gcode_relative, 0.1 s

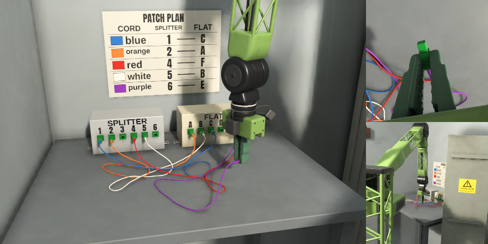R 739 -107 59, -1 0 -100, -97 25 0, 11. Base. Camera 332 588 444, 63 -71 -32, -75 -66 -1

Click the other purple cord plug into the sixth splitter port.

G91 G1 X18.8 Y3.3 Z1.6 A0.0 B0.1 C4.1 S0.0
